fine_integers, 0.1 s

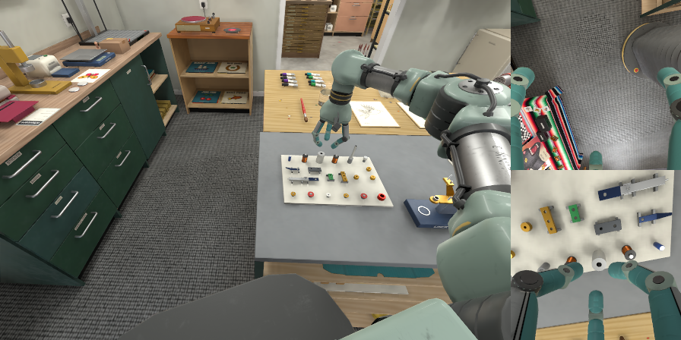R 584 -438 113, 0 0 -100, 89 46 0, 34, tips 0 -25 146, 21 13 147, -22 13 146. L 336 444 397, 0 0 -100, 0 -100 0, 142, tips 0 82 147, 71 -41 147, -71 -41 147. Base. Head -18 45. Camera 103 -25 565, 67 -22 -71, -31 -95 0
58379,-43792,11285,-16299,-26848,19,3405,0,-2524,14644,2146,1259,14685,-2155,1258,14640,33595,44356,39704,31407,15,-25,14210,0,8201,14657,7110,-4103,14653,-7108,-4107,14653,0,0,0,-3155,7861

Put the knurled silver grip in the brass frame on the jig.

59314,-43964,9839,-16312,-26867,20,3455,0,-2516,14647,2174,1288,14697,-2174,1289,14697,33606,44336,39705,31407,17,-10,14210,0,8201,14657,7110,-4103,14653,-7108,-4107,14652,4,7,1,-3137,7856
